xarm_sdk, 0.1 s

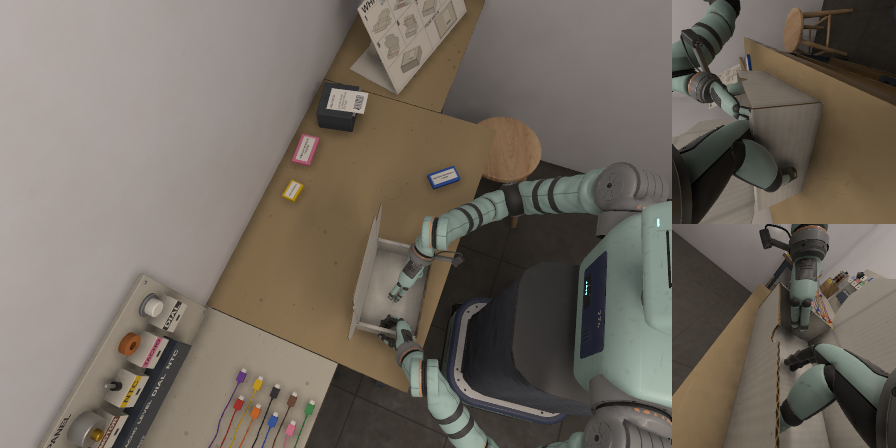R 447 -29 834, 0 1 -100, 49 87 1, 81, tips 13 -11 103, 17 89 104, 3 90 105. L 483 108 849, 66 3 -75, 1 100 5, 5, tips 9 -31 103, 17 -48 104, 4 -49 103. Base. Camera 480 263 1977, 16 -34 -93, -97 -25 -8
right.set_servo_cartesian([447.2, -29.2, 834.2, 179.6, -0.2, 150.6])
right.set_gripper_position(850)
right.move_thumb(12.5, -10.8, 103.0)
right.move_index(17.5, 89.0, 104.2)
right.move_middle(2.8, 90.5, 105.4)
left.set_servo_cartesian([483.1, 108.1, 849.2, 176.3, 41.0, 176.8])
left.set_gripper_position(56)
left.move_thumb(9.5, -30.9, 103.1)
left.move_index(16.9, -48.5, 103.8)
left.move_middle(3.9, -49.2, 103.2)
base.move(0.0, 0.0, 0.0)

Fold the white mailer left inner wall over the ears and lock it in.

right.set_servo_cartesian([448.1, -30.0, 826.0, 181.6, -0.6, 150.8])
right.move_thumb(12.4, -10.5, 103.7)
right.move_index(17.4, 89.2, 104.6)
right.move_middle(3.8, 90.5, 105.4)
left.set_servo_cartesian([483.7, 106.8, 839.7, 176.2, 40.6, 176.6])
left.set_gripper_position(3)
left.move_thumb(13.0, -40.4, 99.9)
left.move_index(17.7, -44.8, 102.9)
left.move_middle(3.9, -49.2, 104.1)
base.move(0.1, 0.0, 0.0)
